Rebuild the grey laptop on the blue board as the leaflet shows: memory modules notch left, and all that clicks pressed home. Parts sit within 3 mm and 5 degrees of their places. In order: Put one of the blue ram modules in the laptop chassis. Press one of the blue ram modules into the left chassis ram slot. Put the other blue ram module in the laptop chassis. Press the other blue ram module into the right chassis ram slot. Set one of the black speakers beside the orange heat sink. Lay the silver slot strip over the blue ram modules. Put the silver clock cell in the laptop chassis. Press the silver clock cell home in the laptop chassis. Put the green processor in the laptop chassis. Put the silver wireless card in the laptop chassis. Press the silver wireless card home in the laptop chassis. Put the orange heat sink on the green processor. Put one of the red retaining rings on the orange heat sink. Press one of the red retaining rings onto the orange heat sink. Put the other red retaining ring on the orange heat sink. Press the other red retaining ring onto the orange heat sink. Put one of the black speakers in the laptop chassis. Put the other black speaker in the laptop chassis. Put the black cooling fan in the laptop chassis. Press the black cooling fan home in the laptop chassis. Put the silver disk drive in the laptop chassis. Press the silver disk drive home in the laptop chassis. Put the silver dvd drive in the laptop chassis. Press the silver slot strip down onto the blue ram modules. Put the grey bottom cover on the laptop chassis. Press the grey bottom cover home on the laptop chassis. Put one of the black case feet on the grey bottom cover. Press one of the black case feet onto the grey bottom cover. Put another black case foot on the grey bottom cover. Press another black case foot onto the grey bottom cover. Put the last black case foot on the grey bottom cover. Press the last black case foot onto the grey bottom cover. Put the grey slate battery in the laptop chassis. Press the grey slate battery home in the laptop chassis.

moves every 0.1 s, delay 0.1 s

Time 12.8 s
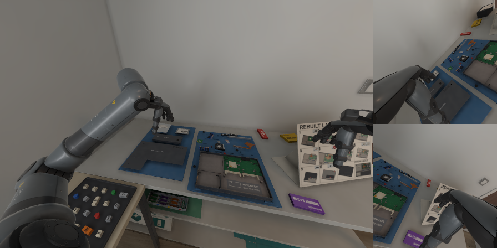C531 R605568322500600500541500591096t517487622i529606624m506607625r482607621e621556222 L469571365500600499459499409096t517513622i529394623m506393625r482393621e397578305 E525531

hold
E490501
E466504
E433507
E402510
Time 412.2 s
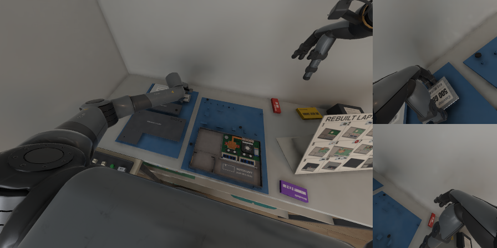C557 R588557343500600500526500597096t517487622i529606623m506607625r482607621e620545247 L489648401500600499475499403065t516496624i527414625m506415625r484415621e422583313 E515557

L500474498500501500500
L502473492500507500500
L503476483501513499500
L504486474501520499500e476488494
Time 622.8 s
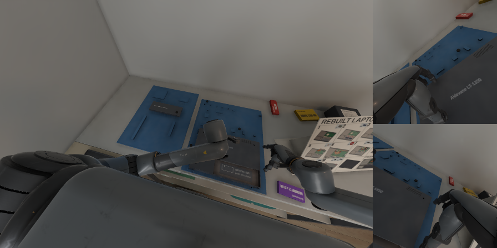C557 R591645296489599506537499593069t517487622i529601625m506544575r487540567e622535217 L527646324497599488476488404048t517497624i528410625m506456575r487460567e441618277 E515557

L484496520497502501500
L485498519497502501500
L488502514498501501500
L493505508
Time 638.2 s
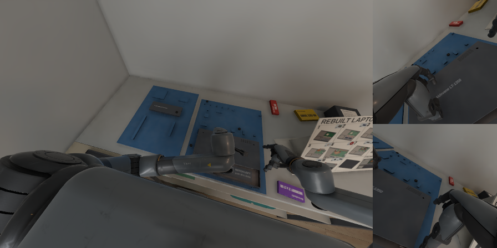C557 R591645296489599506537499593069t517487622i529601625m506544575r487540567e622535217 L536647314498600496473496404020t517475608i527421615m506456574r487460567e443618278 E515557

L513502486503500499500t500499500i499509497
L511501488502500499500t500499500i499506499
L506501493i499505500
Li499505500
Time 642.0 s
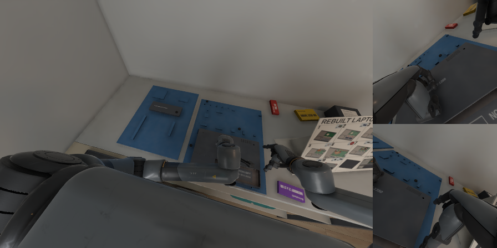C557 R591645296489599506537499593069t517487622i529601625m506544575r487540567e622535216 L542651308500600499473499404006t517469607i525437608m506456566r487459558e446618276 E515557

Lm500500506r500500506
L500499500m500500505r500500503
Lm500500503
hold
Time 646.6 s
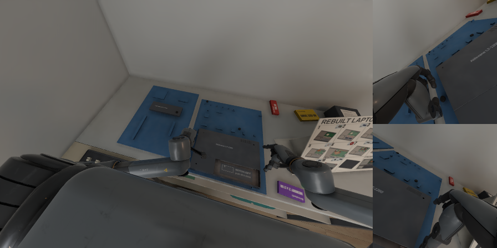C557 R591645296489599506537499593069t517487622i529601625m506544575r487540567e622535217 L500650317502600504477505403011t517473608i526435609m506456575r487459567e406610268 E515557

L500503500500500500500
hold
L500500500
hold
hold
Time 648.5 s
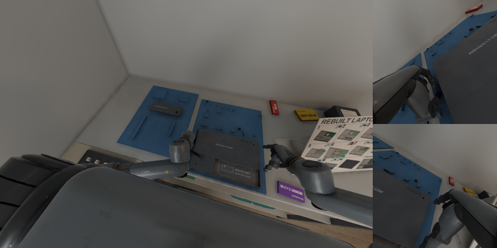C557 R591645296489599506537499593069t517487622i529601625m506544575r487540567e622535217 L500658318502600504477505403011t517473608i526435609m506456575r487459567e406610267 E515557

L499507500
hold
L500503500
hold
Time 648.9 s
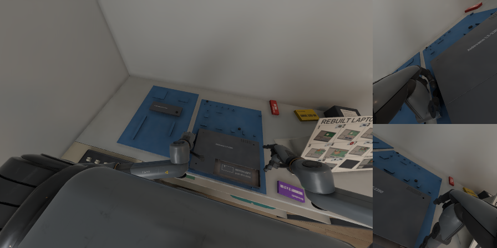C557 R591645296489599506537499593069t517487622i529601625m506544575r487540567e622535217 L500660318502600504477505403011t518473607i526435609m506456575r487459567e406610267 E515557

hold
Lt500501501
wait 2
Lt500501502
hold
L500502500
Lt500498501i500503500
Lt500496500i499505500
hold
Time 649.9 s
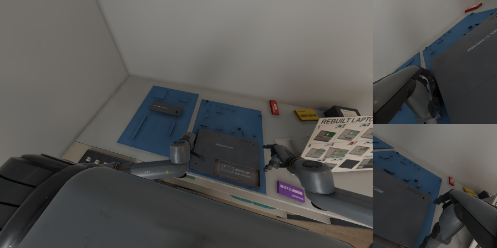C557 R591645296489599506537499593069t517487622i529601625m506544575r487540567e622535217 L500660318502600504477504403010t517473607i526436609m506456575r487459567e406610268 E515557

Li499505500
L500502501500500500500i500505500
Lt501497500i500505500
Lt501497500i500505500
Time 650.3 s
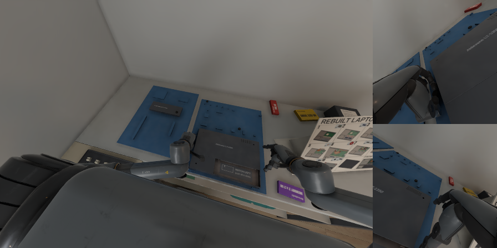C557 R591645296489599506537499593069t517487622i529601625m506544575r487540567e622536217 L500660318502600504477504403005t517471607i525442609m506456575r487459567e406610268 E515557

Lt501499500i500501499
Lt501497499i500502498m500500498r500500498
Li500503497m500500497r500500497
Lt501495499i500505498
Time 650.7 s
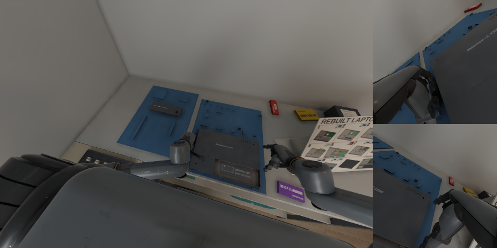C557 R591645296489599506537499593069t517487622i529601625m506544575r487540567e622535217 L500660318502600504477504403004t517470607i525443609m506456574r487459566e406610267 E515557

Lm500500497r500500497
Lm500500497r500500497
Lm500500497
Lm500500497r500500497
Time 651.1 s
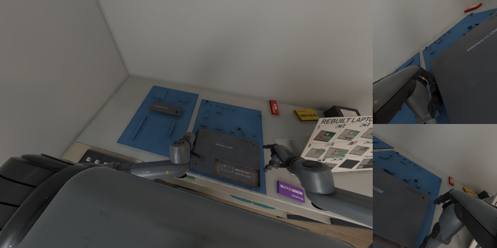C557 R591645296489599506537499593069t517487622i529601625m506544575r487540567e622535217 L500660318502600504477504403004t517470607i525444609m506456570r487459562e406610267 E515557

hold
Lm500500497r500500497
hold
Lm500500497r500499498
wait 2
L499498501m500499498r500499499
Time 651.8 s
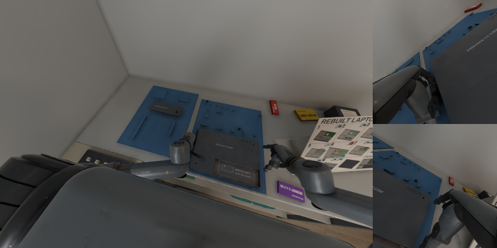C557 R591645296489599506537499593069t517487622i529601625m506544575r487540567e622535217 L500660318502600504477504403004t517470607i525444609m506456565r487458557e406610267 E515557

L499495501
L500493500
L500493499
L500495500
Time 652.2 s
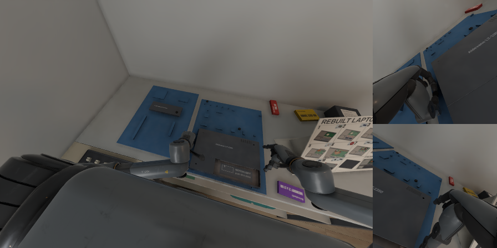C557 R591645296489599506537499593069t517487622i529601625m506544575r487540567e622535217 L500658318502600504477504403004t517470608i525444609m506455563r486458557e406610267 E515557

L500498500
hold
hold
hold
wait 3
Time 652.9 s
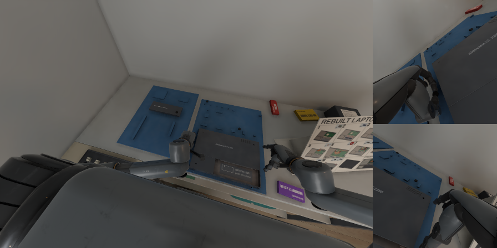C557 R591645296489599506537499593069t517487622i529601625m506544575r487540567e622535217 L500657318502600504477504403004t517470608i525444609m506455563r486458557e406610267 E515557

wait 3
L500492500
L500484500
L500480500
L500478499500502500500
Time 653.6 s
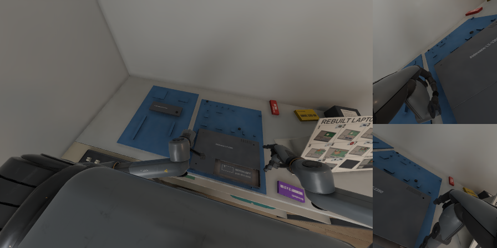C557 R591645296489599506537499593069t517487622i529601625m506544575r487540567e622535217 L500652318502600504477504403004t517470608i525444609m506455563r486458557e406610268 E515557

L501478496500509500500e491492509
L502481492500516500500e485486512
L502489489499522500500
L503497487499525500500
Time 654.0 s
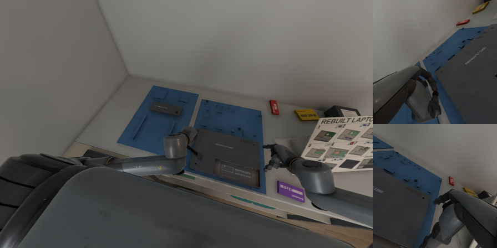C557 R591645296489599506537499593069t517487622i529601625m506544575r487540567e622535217 L500644315503600503461504408004t517470608i525444609m506455563r486458557e402606271 E515557

L503500486499527499500
L503500486499527499500
L504500487499527499500
L504500487499527500500
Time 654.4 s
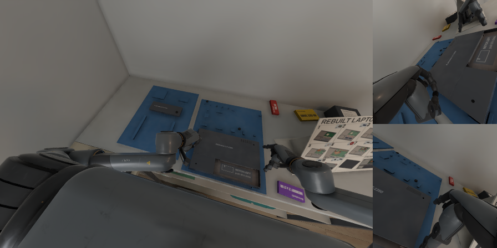C557 R591645296489599506537499593069t517487622i529601625m506544575r487540567e622535217 L502643309504600501427504431004t517470608i525444609m506455563r486458557e394597276 E515557

L503500487499527500500
L503500487499527499500i500503499
L503500487499527500500
L504500487499527500500e503473530
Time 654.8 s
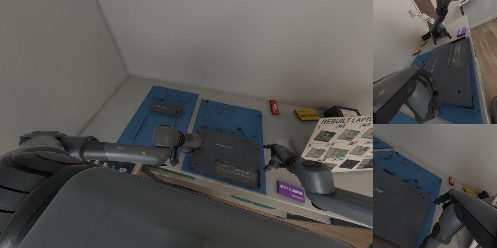C557 R591645296489599506537499593069t517487622i529601625m506544575r487540567e622535217 L504643303504600498406504467004t517470608i525444609m506455563r486458557e390587284 E515557

L504500486499527500500e507475530
L504500487499527501500t500495498
L504500487498527501500
L504501487498527500500
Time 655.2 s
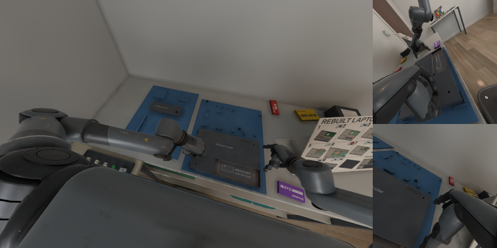C557 R591645296489599506537499593069t517487622i529601625m506544575r487540567e622535217 L505643297502600495400503507004t516469607i525444609m506455563r486458557e393576297 E515557

L504504486499527500500
L503507487499525501500
L502511492499517501500
L501513497500508501500
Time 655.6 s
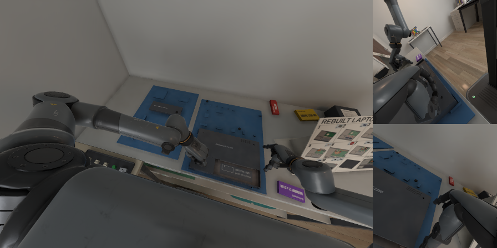C557 R591645296489599506537499593069t517487622i529601625m506544575r487540567e622535217 L507645291500600493410503544003t516469607i525444609m506455563r486458557e401571307 E515557

L500509499500502500500
L500503499
hold
hold
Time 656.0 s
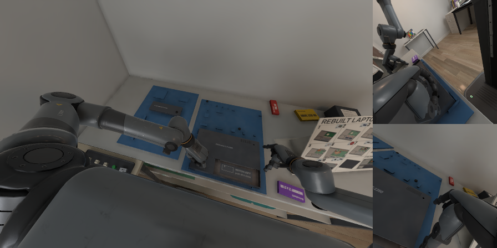C557 R591645296489599506537499593069t517487622i529601625m506544575r487540567e622535217 L507648291500600493412503547003t516469607i525444609m506455563r486458557e403572309 E515557

hold
hold
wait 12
Lt503496498
hold
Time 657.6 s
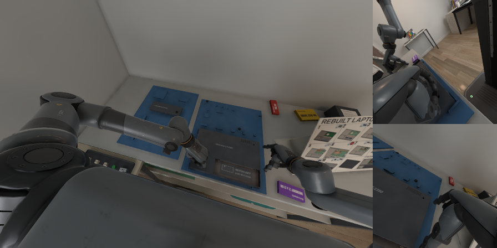C557 R591645296489599506537499593069t517487622i529601625m506544575r487540567e622535217 L507648291500600493412503547003t516469607i525444609m506455563r486458557e403572309 E515557

hold
hold
hold
Lt501496499i500505497
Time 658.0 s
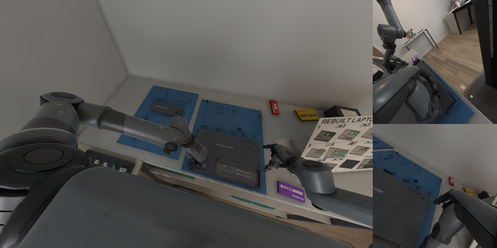C557 R591645296489599506537499593069t517487622i529601625m506544575r487540567e622535217 L507648291500600493412503547003t517469607i525443610m506455563r486458557e403572309 E515557

hold
hold
hold
hold
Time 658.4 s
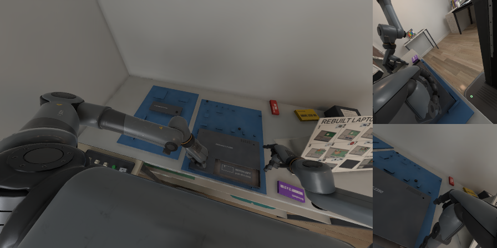C557 R591645296489599506537499593069t517487622i529601625m506544575r487540567e622535217 L507648291500600493412503547003t517469607i525444609m506455563r486458557e403572309 E515557

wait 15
Lt500497499
hold
hold
L500503500
L501505500
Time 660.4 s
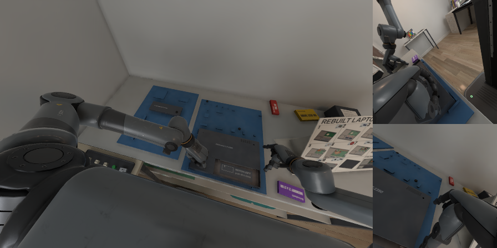C557 R591645296489599506537499593069t517487622i529601625m506544575r487540567e622535217 L507648291500600493412503547003t516469607i525444609m506455563r486458557e403572309 E515557

L502506500
L501505500
L500503500
hold
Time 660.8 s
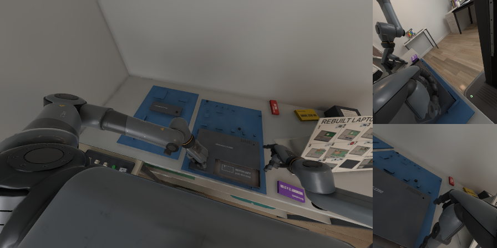C557 R591645296489599506537499593069t517487622i529601625m506544575r487540567e622535217 L508651291500600493412503547003t516469607i525444609m506455563r486458557e404574308 E515557

hold
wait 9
L500501500
L500502500
L501503500
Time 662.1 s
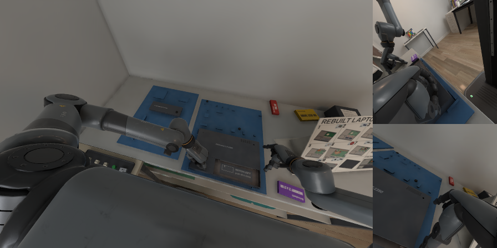C557 R591645296489599506537499593069t517487622i529601625m506544575r487540567e622535217 L508651291500600493412503547003t516469607i525444609m506455563r486458557e404574308 E515557

L501503500
hold
Li500503498
Lt500499500i500501499
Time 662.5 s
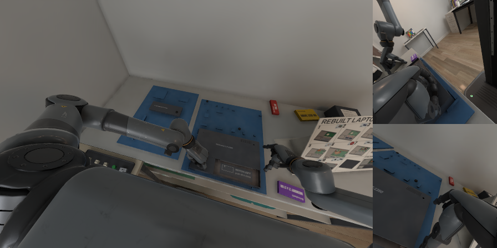C557 R591645296489599506537499593069t517487622i529601625m506544575r487540567e622535217 L508652291500600493412503547004t516469607i525444609m506455563r486458557e405575308 E515557

Lt500501500i500499500
Lt500502500i500499500
Lt500502500i500498500
Lt500503500i500497500
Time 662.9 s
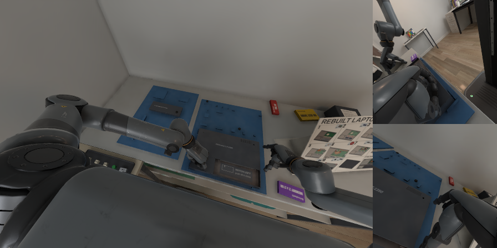C557 R591645296489599506537499593069t517487622i529601625m506544575r487540567e622535217 L508652291500600493412503547006t516471607i525443609m506455563r486458557e404575308 E515557

Lt500504500i500496500
Lt500505500
hold
Lt500503500
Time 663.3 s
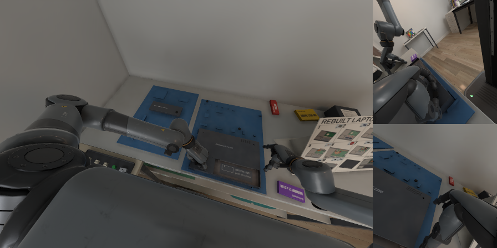C557 R591645296489599506537499593069t517487622i529601625m506544575r487540567e622535217 L508652291500600493412503547012t516475607i525439609m506455563r486458557e404575308 E515557

hold
Lt501500499
hold
Lt500499500i500499500m500500501
Lt500497501i500497500m500501505r500501505
Lt500495500m500500506r500502506
Lt501496500m500500506r500502508
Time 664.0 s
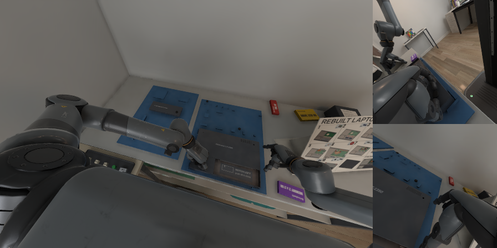C557 R591645296489599506537499593069t517487622i529601625m506544575r487540567e622535217 L508652291500600493412503547013t517476606i525438609m506455564r487458557e404575308 E515557

Lt501497500m500500506
Lt500499501m500501505
Lm500501504r500500502
Lt500500501
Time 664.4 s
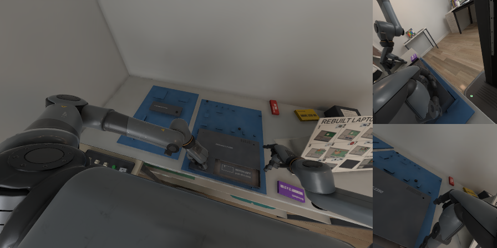C557 R591645296489599506537499593069t517487622i529601625m506544575r487540567e622535217 L508652291500600493412503547010t517472607i526436609m506456572r487460565e404575308 E515557

Lm500500501
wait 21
Lt500501501
hold
hold
hold
hold
hold
hold
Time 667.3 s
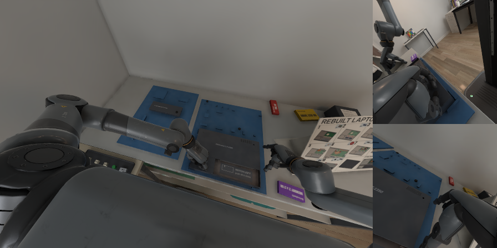C557 R591645296489599506537499593069t517487622i529601625m506544575r487540567e622535217 L508652291499600493412503547009t517472608i526436609m506457574r487460566e404575309 E515557

hold
hold
hold
Lt500501500
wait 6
L499495499
L500491499
L504493498t500499500
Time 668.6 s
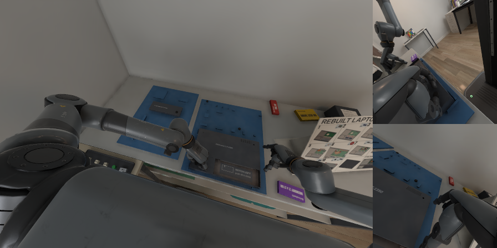C557 R591645296489599506537499593069t517487622i529601625m506544575r487540567e622535217 L508651291499600493412503547010t517472608i526436609m506457574r487460566e404574308 E515557

L508496496499500500500m500500501
L509498495498500501500
L508500495
hold
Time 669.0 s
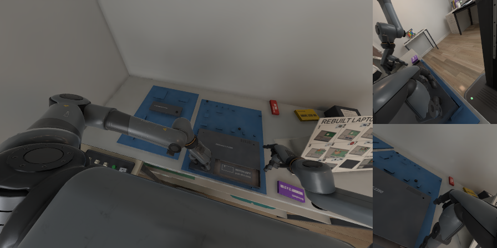C557 R591645296489599506537499593069t517487622i529601625m506544575r487540567e622535217 L511649289499600491412503547009t517471607i526436609m506457575r487460566e406575310 E515557

L501501499
hold
hold
hold
L500503500
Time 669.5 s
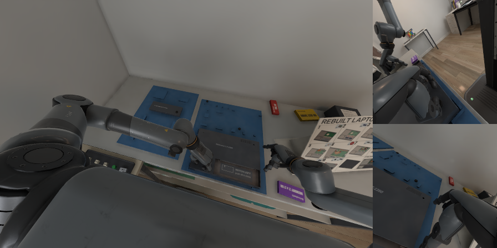C557 R591645296489599506537499593069t517487622i529601625m506544575r487540567e622535217 L512650288499600491412503547009t517471607i526436609m506457575r487460566e407576310 E515557

L500507500
L500509500
L499510500
L500512499
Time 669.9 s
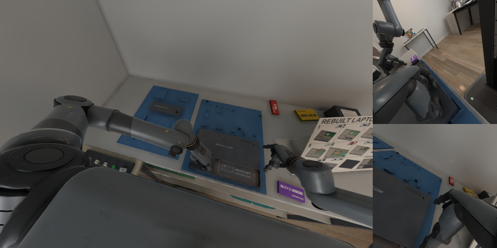C557 R591645296489599506537499593069t517487622i529601625m506544575r487540567e622535217 L512651289499600492412503547009t518471606i526436609m506457575r487460566e408577310 E515557

L500514499499500500500t499501502
L500514499
Lt498502505
hold
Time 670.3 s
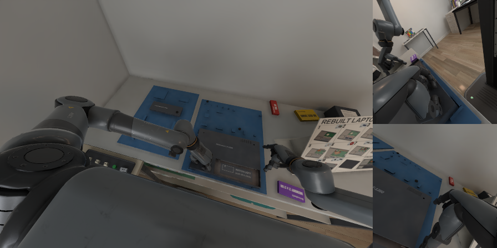C557 R591645296489599506537498593069t517487622i529601625m506544575r487540567e623536217 L512652290498600492412502547007t519470603i526436609m506457575r487460566e409577310 E515557

hold
L501515497t497504507
L501516497
Lt496505508
L501517498t496505509
Lt495505509
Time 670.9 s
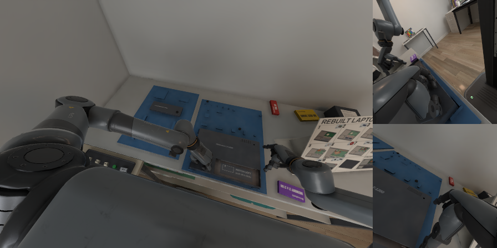C557 R591645296489599506537498593069t517487622i529601625m506544575r487540567e623536217 L512652290498600493412502547007t519470603i526436609m506457575r487460566e409577310 E515557

hold
Lt495505508
hold
L500518499
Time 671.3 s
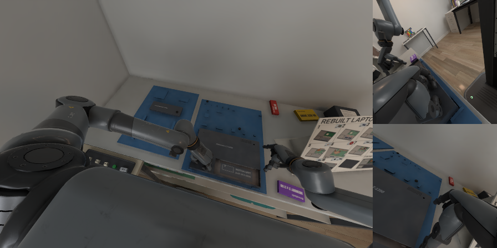C557 R591645296489599506537498593069t517487622i529601625m506544575r487540567e623536218 L512652290498600493412502547009t518471604i526436609m506457575r487460566e409577311 E515557

hold
hold
Lt495504508
hold
hold
Lt495504508
hold
Lt494504507
hold
hold
Lt495503507
hold
hold
hold
hold
hold
hold
hold
hold
Lt496502507
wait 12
Lt496501507
hold
hold
hold
hold
hold
hold
hold
hold
Lt496502506
hold
hold
hold
hold
hold
L500509500t497502507
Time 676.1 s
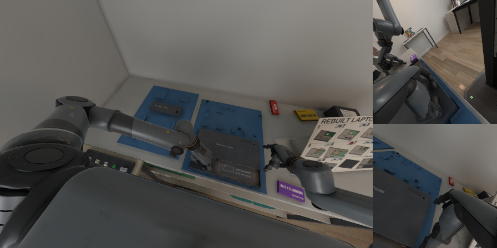C557 R591645296489599506537498593069t517487622i529601625m506544575r487540567e623535217 L512652289498600493412501547008t518471604i526436609m506457575r487460566e409578311 E515557

L500500501t496504508i500499500
L502491511498495498500t497506507
L504484523499488498500
L505487535500480499500t500503500i500499500
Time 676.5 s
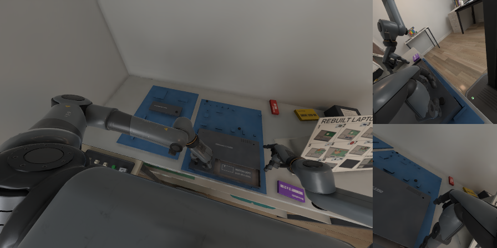C557 R591645296489599506537499593069t517487622i529601625m506544575r487540567e622535216 L512648292499600491409503542012t515474612i526435609m506457575r487460566e407576310 E515557

L507494545501475499500t502499496
L508499549501473499500t503498496
L508500550501473499500t502498497
L509501550501473499500
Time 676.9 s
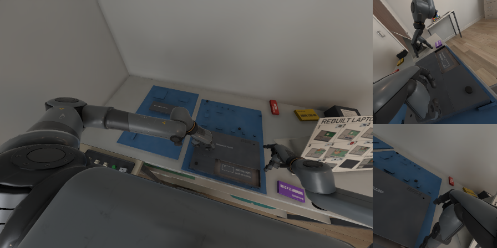C557 R591645296489599506537499593069t517487622i529601625m506544575r487540567e622535216 L515646312503600492400503506012t516474609i526434609m506457575r487460566e404576307 E515557

L509501550501472500500
L508500550502472500500
L508500550502472499500
L509500549502473500500
